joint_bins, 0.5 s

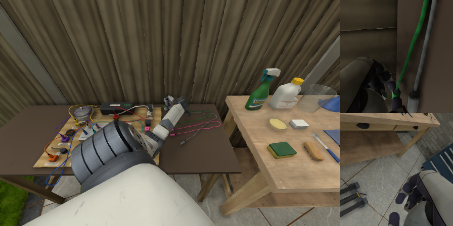R joints -46 70 68 124 79 -79 16, 392 -470 1092, 0 0 -100, 100 0 0, 6, tips 18 32 106, 18 62 108, 7 44 74, -10 40 66, -22 39 59. L joints 20 27 20 64 -38 -68 10, 443 713 812, -54 53 -65, -70 -72 0, 1, tips 17 -36 106, 19 -60 108, 7 -44 67, -10 -40 60, -21 -39 54. Torso joints 731. Base. Head 58 43. Camera 94 71 1447, 38 62 -69, 85 -52 0

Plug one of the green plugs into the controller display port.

128 128 128 128 128 128 128 18 128 128 128 128 128 128 128 128 128 128 128 128 128 128 128 128 129 130 137 131 122 120 0 126 139 137 126 119 137 128 128 125 128 127 126 127 127 126 128 128 128 128 128 128
